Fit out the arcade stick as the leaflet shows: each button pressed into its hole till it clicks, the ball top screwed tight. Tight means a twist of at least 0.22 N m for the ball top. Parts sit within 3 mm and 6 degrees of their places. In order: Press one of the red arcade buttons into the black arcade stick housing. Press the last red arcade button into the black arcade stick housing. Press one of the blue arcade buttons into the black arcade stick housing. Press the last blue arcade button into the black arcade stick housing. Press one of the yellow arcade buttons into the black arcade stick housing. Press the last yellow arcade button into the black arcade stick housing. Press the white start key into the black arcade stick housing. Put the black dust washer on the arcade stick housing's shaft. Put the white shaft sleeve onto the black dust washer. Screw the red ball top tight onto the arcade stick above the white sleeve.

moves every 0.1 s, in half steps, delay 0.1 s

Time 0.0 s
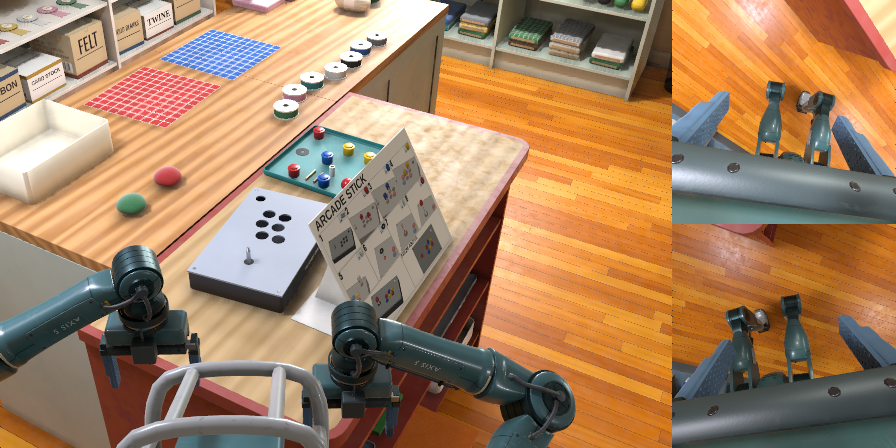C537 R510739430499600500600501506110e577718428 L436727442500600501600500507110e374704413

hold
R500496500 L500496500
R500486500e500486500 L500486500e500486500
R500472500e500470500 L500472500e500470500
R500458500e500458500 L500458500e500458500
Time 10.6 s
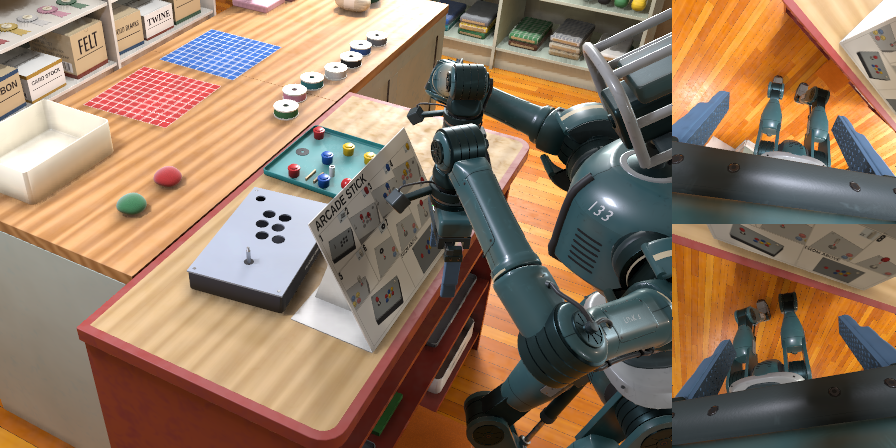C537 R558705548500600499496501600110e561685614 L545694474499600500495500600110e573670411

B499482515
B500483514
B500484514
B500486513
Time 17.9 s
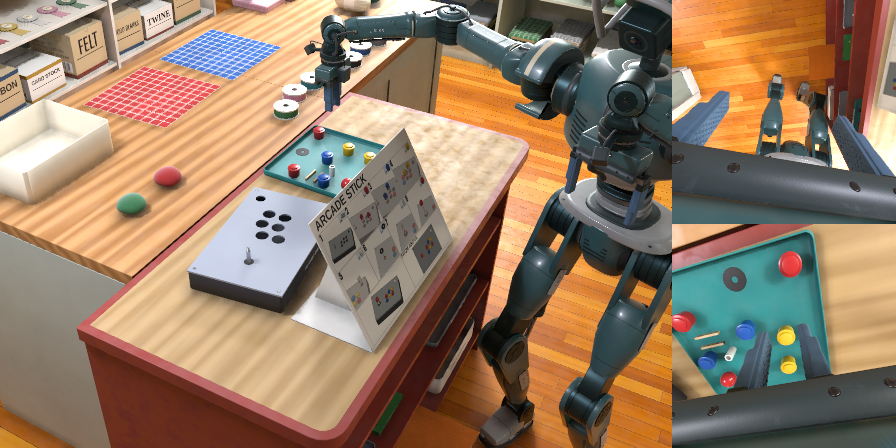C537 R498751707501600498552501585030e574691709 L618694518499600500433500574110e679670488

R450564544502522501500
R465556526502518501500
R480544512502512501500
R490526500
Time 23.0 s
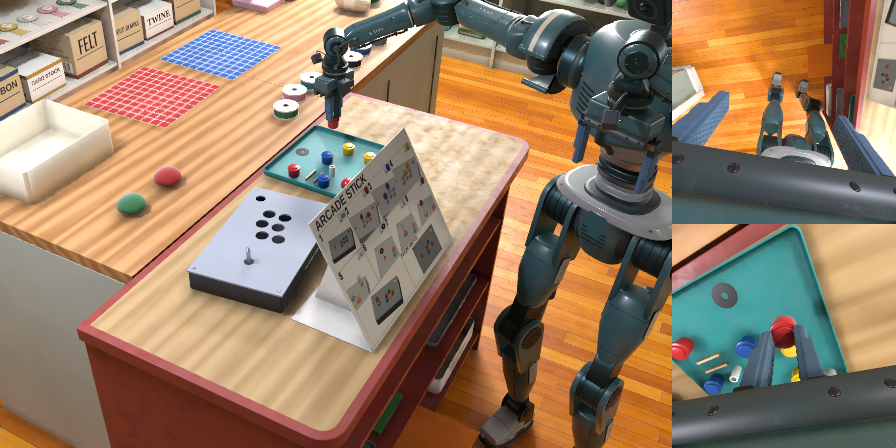C537 R500758706499600500565501576022e571677706 L618678518499600500433500574110e679654487

L500498500
B501500500
B506503500
B516507499
B529511498
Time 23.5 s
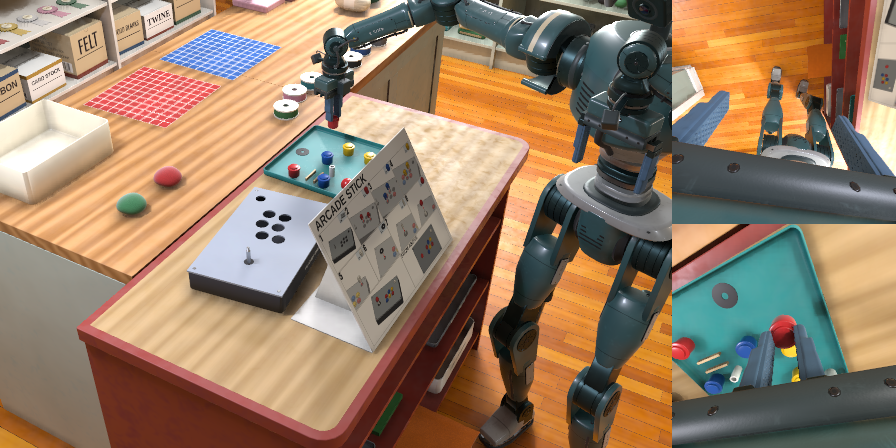C537 R500758706499600499565501576022e570677706 L617677518499600500433500574110e679654487

B540515498
B549519498
B555521498
B560523497
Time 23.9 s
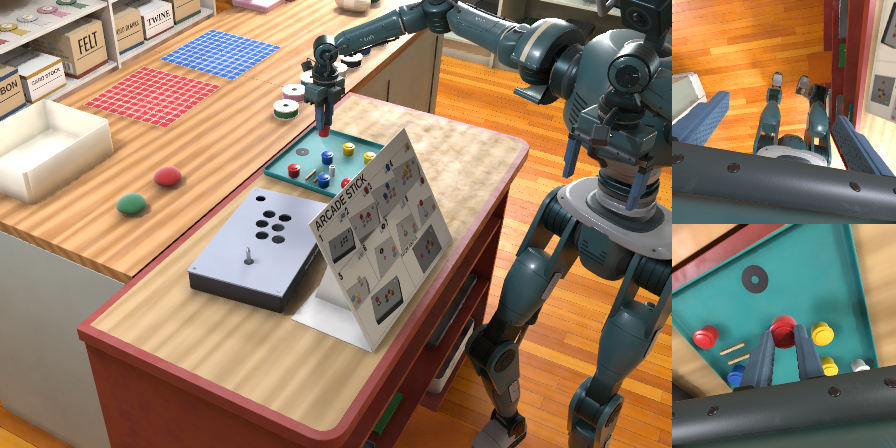C537 R493758692499600499565501576022e563677692 L609677503499600500434500575110e670654472

B562524497
B561524497
B557522498
B552520498
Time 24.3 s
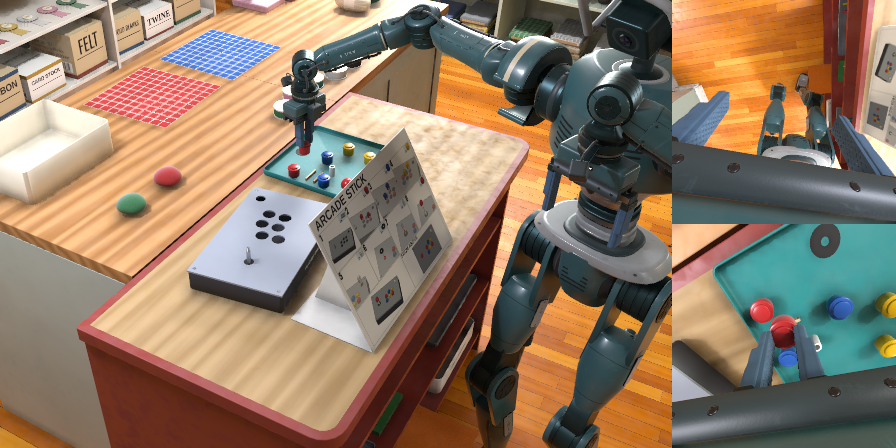C537 R480758668499600500566501575022e551677668 L595678479499600500434500575110e656654447

B545517498
B536514498
B524510499
B512505499
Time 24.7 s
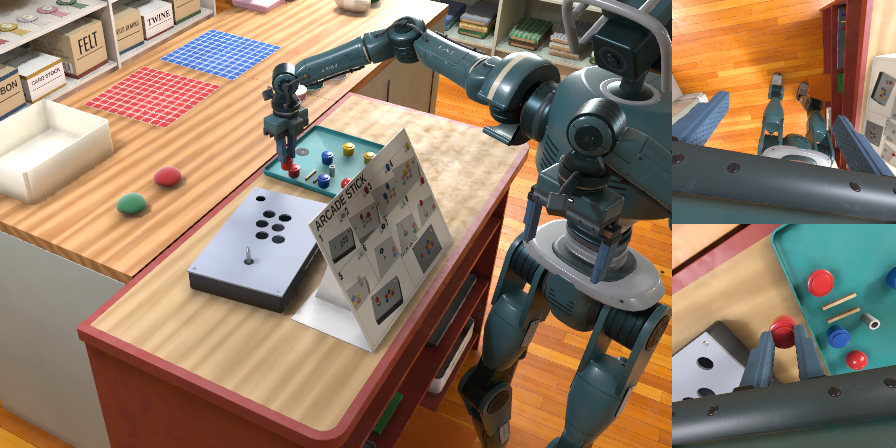C537 R471758651499600500566500575022e542677650 L585678460499600500435500576110e646654429

hold
R502500504
hold
hold
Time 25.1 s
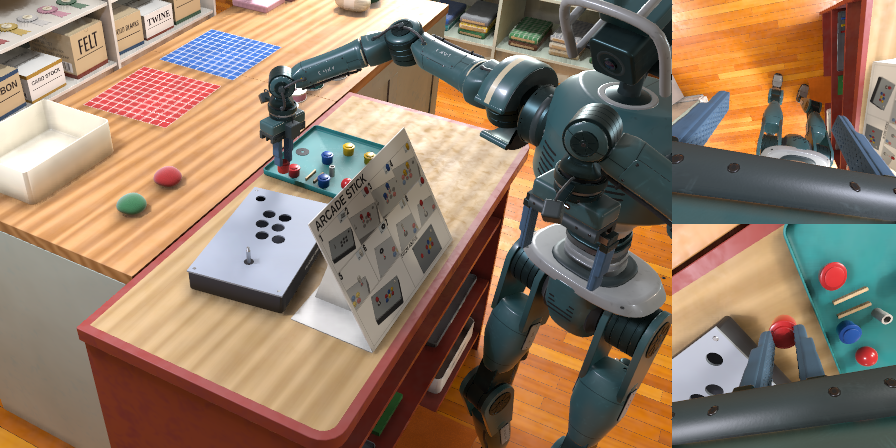C537 R470758649499600500566501575022e540677647 L583677458499600500435500576110e644654426

hold
hold
hold
R497488485
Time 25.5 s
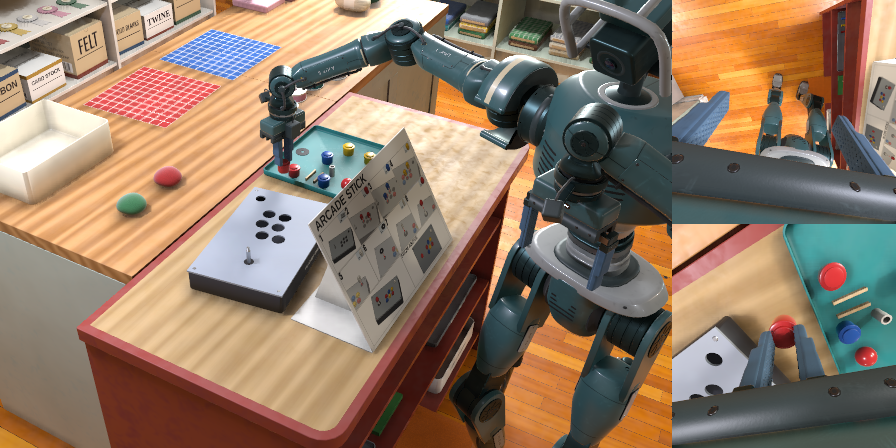C537 R470758648499600500566501575022e541677647 L583677458499600500435500576110e644654426

R495476465
R493474437
R492480416
R488486399
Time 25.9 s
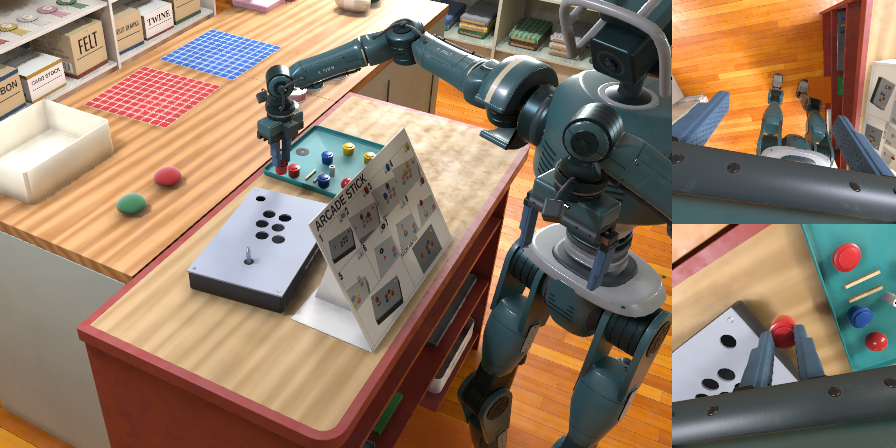C537 R469754639499600500566501575022e541677647 L583677458499600500435500576110e644654426

R489490392
R487494388
R487498388
R487502388
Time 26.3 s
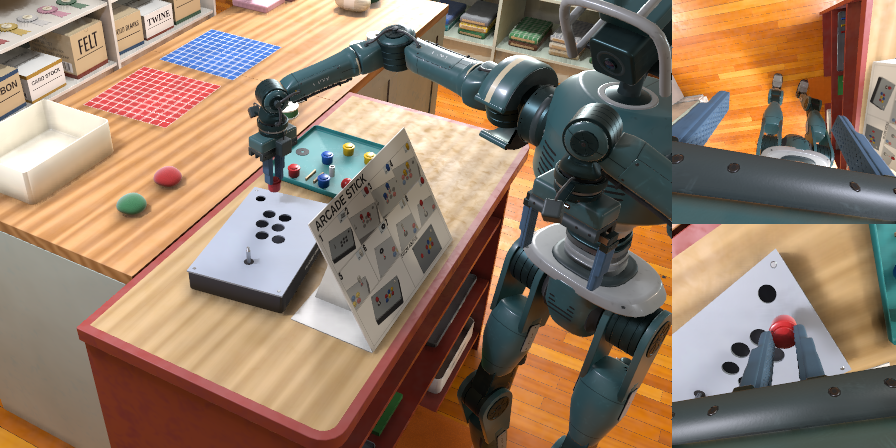C537 R466752616499600500567501575022e535679643 L583677458499600500435500576110e644654426

R487506390
R489512397
R490516409
R492518434499500502500
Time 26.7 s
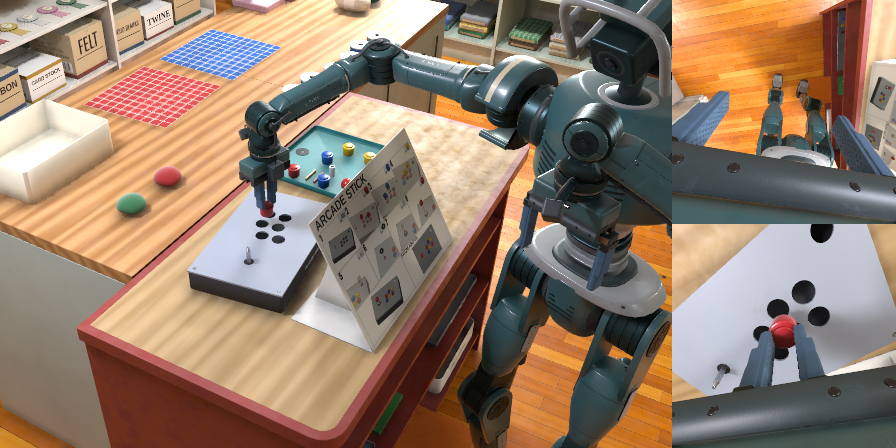C537 R463754594500600500567500575022e527683634 L583677458499600500435500576110e644654426

R495520459
R498514483
R499506494
hold
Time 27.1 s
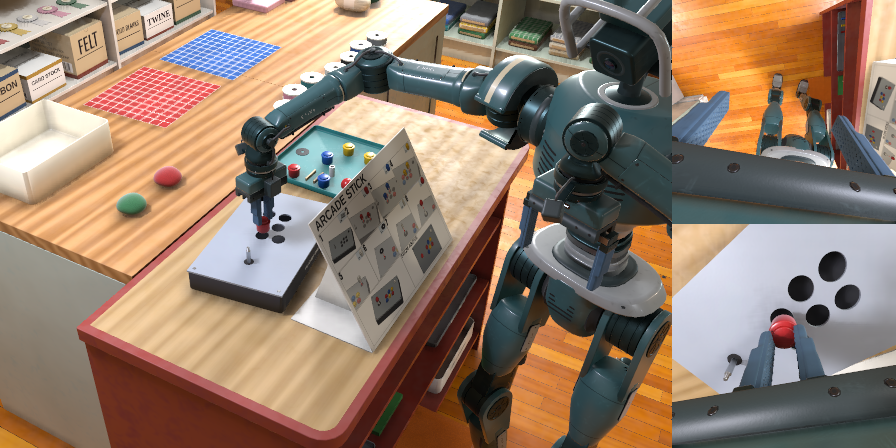C537 R462757586499600499567501575022e523685628 L583677458499600500435500576110e644654426

hold
hold
hold
R500500503
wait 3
R498510499503500500500
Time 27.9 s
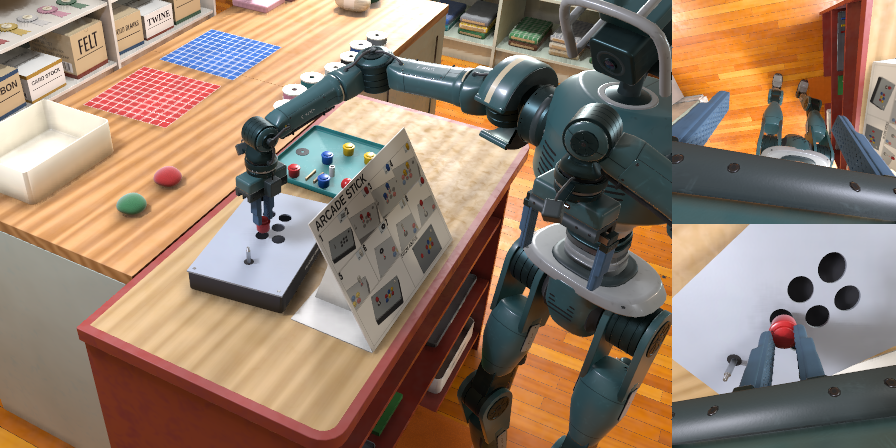C537 R463757586499600499567501575022e523685628 L583677458499600500435500576110e644654426

R494520498
R494524498
R497520500
R501522498
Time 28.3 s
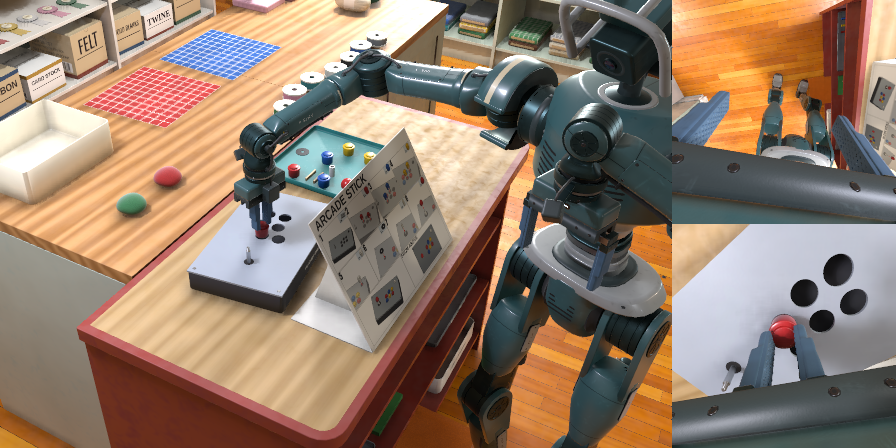C537 R462761586499600501567500575022e522686627 L583677458499600500435500576110e644654426

R502526501
R500528500e495500493
R500526500
R500514500
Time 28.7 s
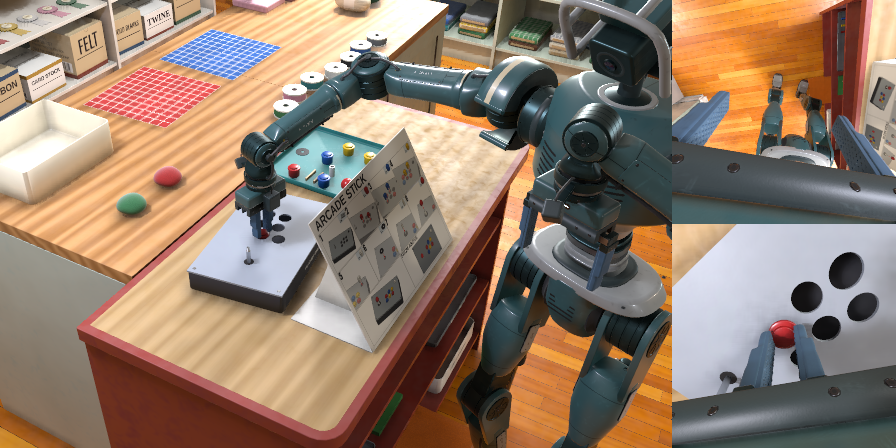C537 R462766586499600500567500575022e521687625 L583678458499600500435500576110e644654426

hold
hold
R502504501
R502498501
hold
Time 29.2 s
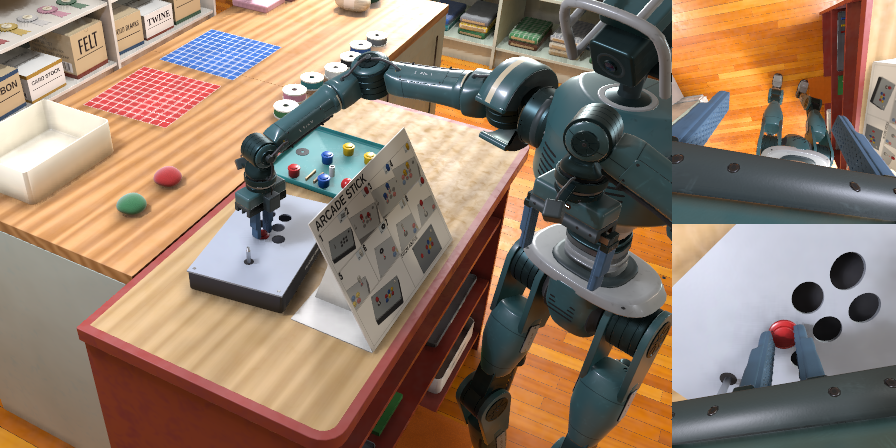C537 R462766586499600500567500575022e521687625 L583677458499600500435500576110e644655426

hold
R500496500
hold
R500496500500500500514
R502496501500500500507
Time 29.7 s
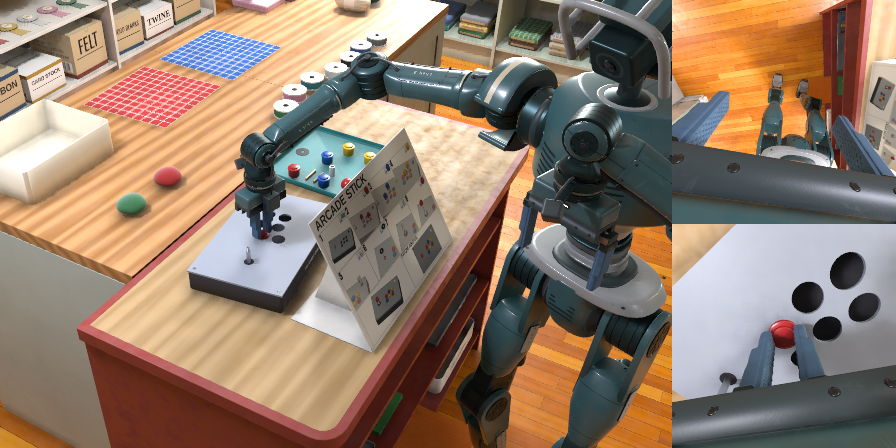C537 R462766586499600500567500575024e521687625 L583677458499600500435500576110e644655426

hold
hold
R499500502
R501490514
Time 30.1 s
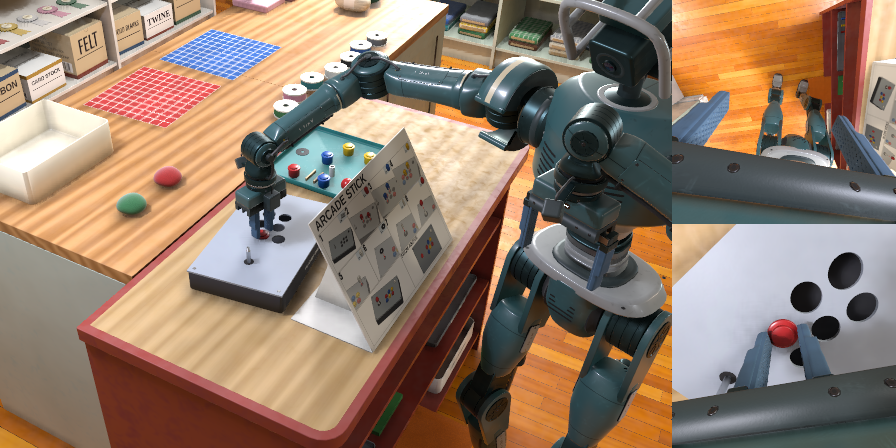C537 R462766586499600500567500575029e521687625 L583677458499600500435500576110e644655426

R506480534500502500500
R510474560
R513476581500502500500
R516480597500504500500
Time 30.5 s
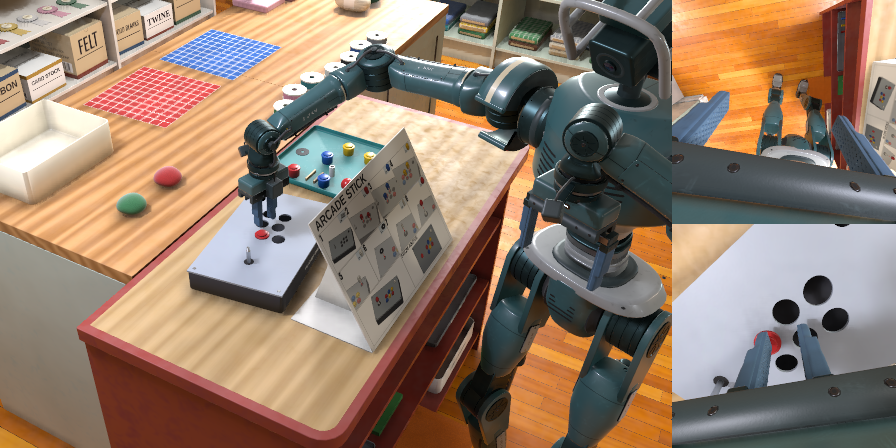C537 R463762595499600500567500574029e524685630 L583677458499600500435500576110e644655426

R518486603498504499500
R517488608498504499500
R515490607500504500500
R515494607
